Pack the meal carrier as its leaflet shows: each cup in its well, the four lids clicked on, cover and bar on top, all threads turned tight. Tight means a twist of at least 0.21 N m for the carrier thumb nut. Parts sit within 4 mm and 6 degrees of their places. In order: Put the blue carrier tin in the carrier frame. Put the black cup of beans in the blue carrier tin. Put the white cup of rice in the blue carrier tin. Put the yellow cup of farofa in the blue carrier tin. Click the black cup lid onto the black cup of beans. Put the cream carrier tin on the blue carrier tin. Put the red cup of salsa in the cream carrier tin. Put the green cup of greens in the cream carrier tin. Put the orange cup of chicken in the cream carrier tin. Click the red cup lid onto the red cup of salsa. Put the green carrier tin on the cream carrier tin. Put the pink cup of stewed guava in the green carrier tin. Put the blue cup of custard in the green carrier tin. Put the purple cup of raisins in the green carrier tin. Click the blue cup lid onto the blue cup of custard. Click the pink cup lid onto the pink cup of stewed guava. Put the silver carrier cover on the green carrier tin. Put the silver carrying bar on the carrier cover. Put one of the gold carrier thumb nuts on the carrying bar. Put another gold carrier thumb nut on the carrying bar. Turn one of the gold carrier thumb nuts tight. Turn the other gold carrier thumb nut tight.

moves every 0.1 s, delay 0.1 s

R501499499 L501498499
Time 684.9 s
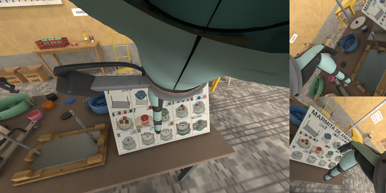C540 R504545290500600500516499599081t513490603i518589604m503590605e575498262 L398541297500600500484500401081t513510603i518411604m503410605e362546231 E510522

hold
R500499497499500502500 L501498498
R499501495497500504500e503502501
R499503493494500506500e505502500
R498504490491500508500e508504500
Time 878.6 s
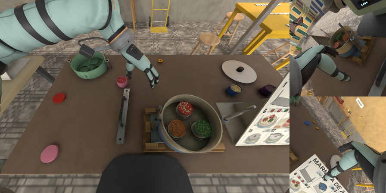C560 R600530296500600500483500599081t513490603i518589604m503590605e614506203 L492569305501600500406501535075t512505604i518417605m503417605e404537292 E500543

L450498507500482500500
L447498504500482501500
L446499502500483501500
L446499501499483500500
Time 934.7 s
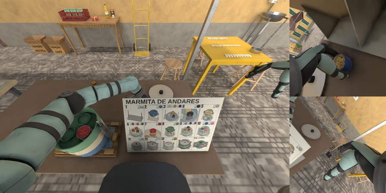C551 R601565314500600500483500599081t513490603i518589604m503590605e619513219 L502642339501600500406500535059t513497605i518425605m504425605e428579304 E500543

Lt500498500i500504500m500504500
Lt500496500i500504500
Lt500496500i500505500m500505500
Lt500501500i500500499m500501500
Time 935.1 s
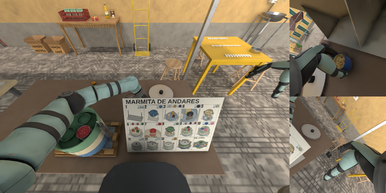C551 R601565314500600500483500599081t513490603i518589604m503590605e619513219 L502642339501600500406500535050t513492605i518429605m504430605e428579304 E500543

Lt500496500i500503500m500501500
Lt501491500i500505500m500502500
Lt501488499i500507500m500503499
hold
L499496499t500488498i499508499m500505499
L499492498t500489499
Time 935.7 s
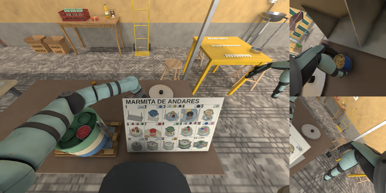C551 R601565314500600500483500599081t513490603i518589604m503590605e619513219 L502642339500600500406500535048t513491605i518430605m504430605e428579304 E500543

L499485498
L498474499i500508500
L496463499
L492456498e488473505
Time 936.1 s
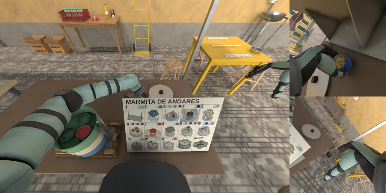C551 R601565314500600500483500599081t513490603i518589604m503590605e619513219 L501636339501600500406500535048t513491604i517430605m503431605e426576304 E500543

L488452499
L484451498
L480450497
L478450498
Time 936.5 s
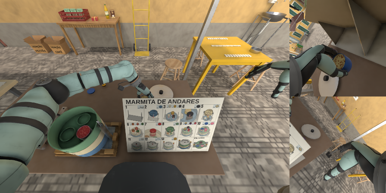C551 R601565314500600500483500599081t513490603i518589604m503590605e619513219 L497616339501600501406500535048t512491604i518431605m503431605e418564306 E500543

L478450498
L479450497e485470495
L479451497e488470495
L480454498
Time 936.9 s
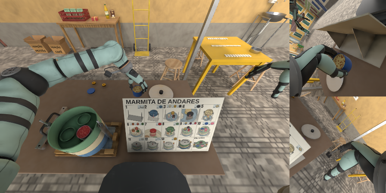C551 R601565314500600500483500599081t513490603i518589604m503590605e619513219 L488595338501600501406500535048t512491604i518431605m503431605e410551303 E500543

L482459498
L486469498
L491480499
L496490499
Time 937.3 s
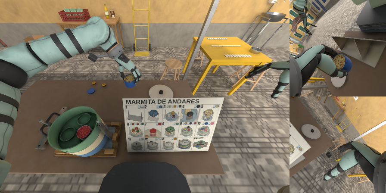C551 R601565314500600500483500599081t513490603i518589604m503590605e619514219 L480578338501600500406500535048t512491604i518431605m503431605e405542301 E500543

hold
hold
R496500504499498500500t500502501i500498501m500497500
R492502512498495499500t500505501i500495501m500495500
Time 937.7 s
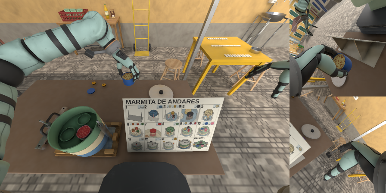C551 R601565314500600500483500599081t513490603i518589604m503590605e619514219 L480576338501600500406500535048t512491604i518431605m503431605e405541300 E500543

R486506523497490498500m500495500
R481509532495486497500t500505500i500494500m500495500 L499499500
R478512537494484497500t500505500i500495500m500495500
R477512540494484497500t500502500i500499500m500499500e507562573
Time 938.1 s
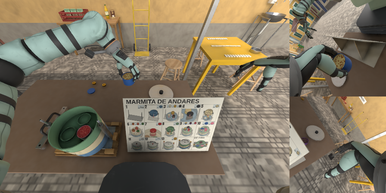C551 R595568324503600494469506595076t513495604i518583605m503584605e627525236 L480576338500600500406500535048t512491604i518431605m503431605e405541301 E500543

R475512541495483497500t500507501i500496501m500497500
R473511540495482496500t500502500i500499500m500499500 L498498498500500500500
R474510537495483496500t500506501i500496500m500498500
R477509533495485496500t500498500i500501500
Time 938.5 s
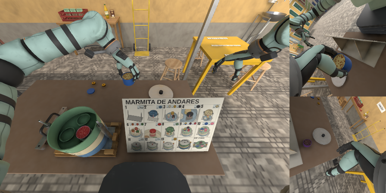C551 R585574342510599486446517583067t513501605i518579606m503581605e624547265 L479576338500600500406500535048t512491604i518431605m503431605e404541300 E500543

R483507525497489497500t500498500i500501500
R489503515499493498500
R495500506
R499498500501499499500
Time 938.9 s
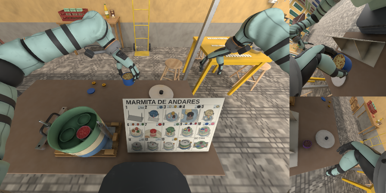C551 R578578353516597482434524571068t513500605i518579606m503580605e615552281 L480576337500600500406500535048t512491604i518431605m503431605e405541300 E500543

L500498498
hold
R499499499
R495501499500497500500
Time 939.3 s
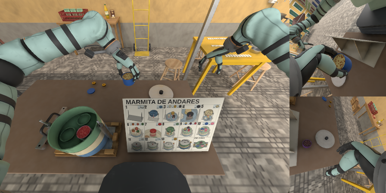C551 R578578354517597483433524571068t513499605i518579606m503580605e614552282 L480576337500600500406500535048t512491604i518431605m503431605e405541300 E500543

R487507498499491500500e494501507
R475515497498484500500e491499510
R464524495498476501500e488497513
R456531491498470501500e486497514
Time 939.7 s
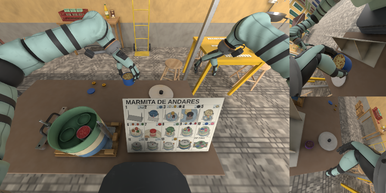C551 R572582353520597484424526560068t513499605i518579606m503580605e612551284 L480576337500600500406500535048t512491604i518431605m503431605e405541300 E500543

R452537487498466502500e482496517
R452542483498463503500e480494517
R457545479499463504500e478492518
R466546477500466504500e478492517
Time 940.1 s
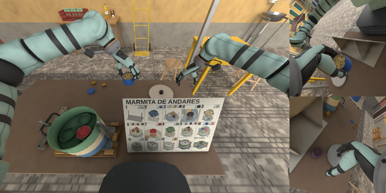C551 R553599349524597492404525514068t513499605i518579606m503580605e605549291 L480576337500600500406500535048t512491604i518431605m503431605e405541300 E500543

R475544477500469504500e478491515
R486540479501473503500e479490513
R495534482503478502500e482489510
R502528486503482501500e483488508
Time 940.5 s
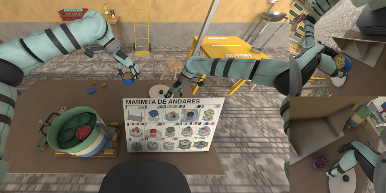C551 R541619340521598502407521468068t513499605i518579606m503580605e597544297 L480576337500600500406500535048t512491604i518431605m503431605e405541300 E500543

R506521490503487500500e487492506
R506513494503491499500e490496505
R504506496e494498503
R501501498500498500500e496500502
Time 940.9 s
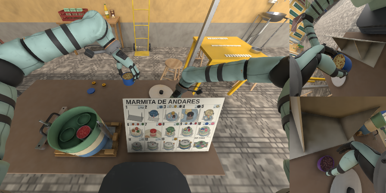C551 R543629336519597511416522450068t513499605i518579606m503580605e592540299 L480576337500600500406500535048t512491604i518431605m503431605e405541300 E500543

hold
hold
Ri500501500
R502502500t500502500i500499500m500499500
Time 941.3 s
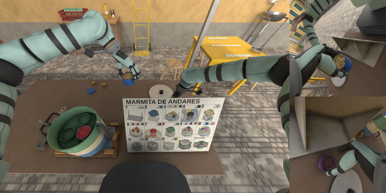C551 R543630336519598511417522449068t513499605i518579606m503580605e591539299 L480576337500600500406500535048t512491604i518431605m503431605e405541300 E500543

R504506501501500500500t500510501i500494501m500496500e502512501
R505512502t500501500i500500499m500499500e504520501
R506517502501499500500t500509500i500495500m500496500e504525501
R504519501t500496499i500502499m500501500e502525501
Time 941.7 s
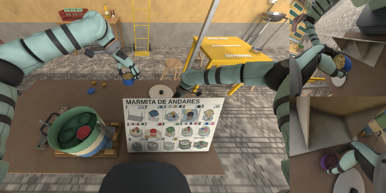C551 R545634337519597512417523449061t513504605i518577606m504578605e592544299 L480576337500600500406500535048t512491604i518431605m503431605e405541300 E500543

R501517500i500501500m500501500e500522501
R500512499m500501500e500518501
R500507498e500513500
R500503499500500500500t500499500
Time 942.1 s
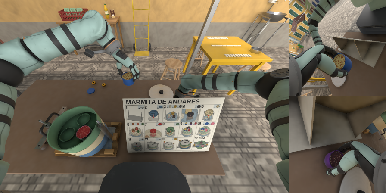C551 R546641337519597512417523448064t513501604i518578605m504578605e593552299 L480576337500600500406500535048t512491604i518431605m503431605e405541300 E500543

hold
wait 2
Rt500503500i500498500m500497500
Rt500509500i500492500m500492500
Rt500502500i500499500m500499500
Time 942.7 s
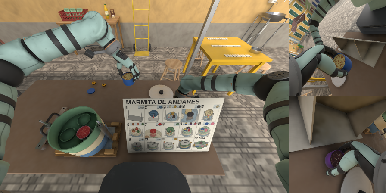C551 R546643338519597512417523448064t513501604i518577605m504577605e593554299 L480576337500600500406500535048t512491604i518431605m503431605e405541300 E500543

Rt500506500i500497500m500498500
Rt500503500i500497500m500496500
Rt500504500
Rt500499500i500499500m500495500
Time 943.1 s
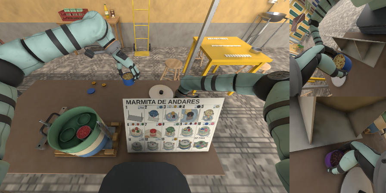C551 R546642338519597512417523448053t513507605i518572605m504572605e593554299 L480576337500600500406500535048t512491604i518431605m503431605e405541300 E500543

Rt500504500i500499500m500500499
Rt500509500i500496500m500499500
Rt500514499i500493500m500498500
hold
R500498498i500492499m500495499
R500496499t501511499i499491499m500494499
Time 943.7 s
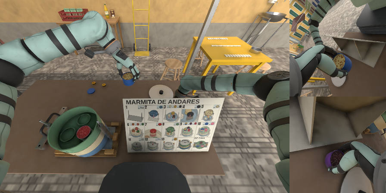C551 R546642338519597512417523448050t513509605i518572606m503572606e593554299 L480576337500600500406500535048t512491604i518431605m503431605e405541300 E500543

R500492499
R500486499
R499475499
R499464499
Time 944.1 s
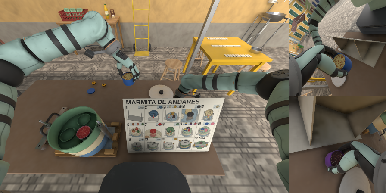C551 R546640337519597512418523448050t513509605i517571605m503571605e594552299 L480576337500600500406500535048t512491604i518431605m503431605e405541300 E500543

R498459500500503501500
R495456502499507502500
R492455504498510503500
R490455506498513504500e505490495 Lt502488499i499508499
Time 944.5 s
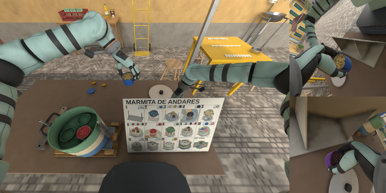C551 R545623338518598511415521453050t513509605i517571605m503571605e597543296 L480576337500600500406500535048t512491604i518431605m503431605e405541300 E500543

R490454506498515505500e507493494
R491455505498515505500e507495494
R495456502498515505500
R500458499498516505500
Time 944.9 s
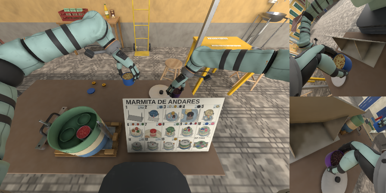C551 R540603341513599505405514471050t513509605i517571605m503571605e601538293 L480576337500600500406500535048t514491605i517431605m503432605e405541300 E500543

R503464496499517503500 Lt500488499m501503500
R506472494499517499500
R508476492499517498500
R510477491499517498500
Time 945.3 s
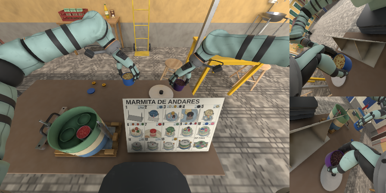C551 R541588340510599501401511496050t513509605i517571605m503571605e605531287 L480576337500600500406500535048t513491605i517431605m504431605e405541300 E500543

R512477489499517497500
R514478488499517497500t499512499i500492500
R514478488499518498500e509485480
R514478488499518498500e507484480 Lt499488499
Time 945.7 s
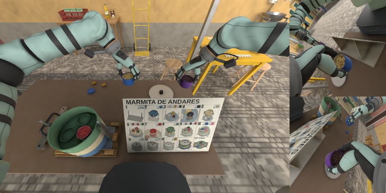C551 R547578335514599496404514522050t513509605i517571605m503571605e610524278 L480576337500600500406500535048t513491605i517431605m504431605e405541300 E500543

R514478487499517497500e507488481
R514479488499516497500
R510483491499512498500
R506488494500508498500
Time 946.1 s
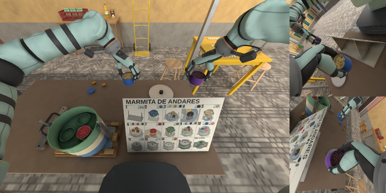C551 R553569330515598492414517547049t512509604i518571605m503571605e614518269 L480576337500600500406500535048t512491604i517431605m504431605e405541300 E500543

R503493496500504499500
hold
hold
hold
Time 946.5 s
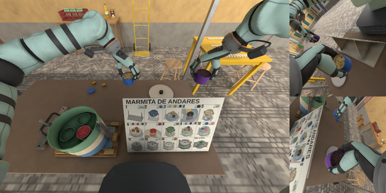C551 R555566329516598490418519554049t512509604i518571605m503571605e615517266 L480576337500600500406500535048t512491604i517431605m504431605e405541300 E500543

B500502500
Rt502512499 B500510500
R498498499 B500520500
B499530499
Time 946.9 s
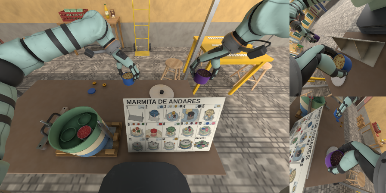C551 R555567329515598490417518553049t512509605i518571605m503571605e614517266 L479575337500600500406500535048t512491604i517431605m504431605e404541300 E500543

B499540499
B499548500
B499555500
B498560499
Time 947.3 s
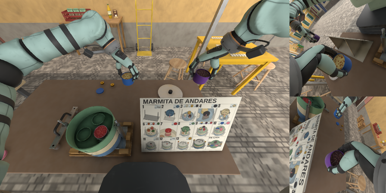C551 R555566329516598490417519553050t513509605i518571605m503571605e618517266 L479576337500600500406500535048t512491604i517431605m504431605e407541300 E500543

B498563499
B499566500
B499566500
Lt502488499m500504499 B498564499
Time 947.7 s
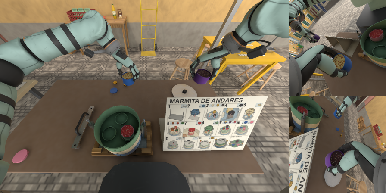C551 R555567329516598490417519553050t513509605i518571605m503571605e619517266 L479575337500600500406500535048t512491604i517431605m504431605e408541300 E500543

B499561499
B499556500
B499548500
B499540499
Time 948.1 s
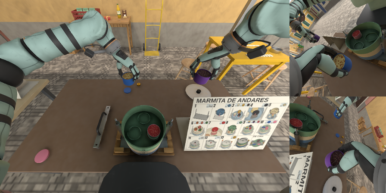C551 R556566329516598490418519553050t513509605i518571605m503571605e619517266 L480576337501600500406501535048t513491605i517431605m504432605e409541300 E500543

B499532499
B499522500
B500511500
hold
